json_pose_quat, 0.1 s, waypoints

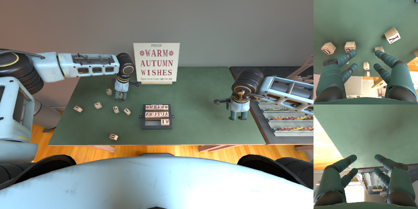R 342 -381 118, -4 -39 -92, 99 -12 1, 39, tips 18 -27 131, 19 27 131, -19 28 131, -19 -27 131. L 466 213 87, -7 38 -92, -99 -15 1, 40, tips 18 28 131, 19 -28 131, -19 -27 131, -19 27 131. Base. Head 0 60. Camera 120 -1 585, 50 0 -87, 0 -100 0
{"right": {"position": [0.342, -0.381, 0.118], "rotation": [0.134, 0.734, 0.649, -0.146], "gripper": 0.039, "thumb": [0.018, -0.027, 0.131], "index": [0.019, 0.027, 0.131], "middle": [-0.019, 0.028, 0.131], "ring": [-0.019, -0.027, 0.131]}, "left": {"position": [0.466, 0.213, 0.087], "rotation": [0.125, -0.742, 0.641, 0.152], "gripper": 0.040, "thumb": [0.018, 0.028, 0.131], "index": [0.019, -0.028, 0.131], "middle": [-0.019, -0.027, 0.131], "ring": [-0.019, 0.027, 0.131]}, "base": [0.000, 0.000, 0.000], "head": [-0.001, 1.050]}

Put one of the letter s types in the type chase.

{"right": {"position": [0.342, -0.382, 0.118], "rotation": [0.135, 0.734, 0.649, -0.147], "index": [0.019, 0.028, 0.131], "middle": [-0.019, 0.027, 0.131]}, "left": {"position": [0.512, 0.253, 0.072], "rotation": [0.129, -0.749, 0.631, 0.154], "gripper": 0.039}, "head": [0.016, 1.045]}
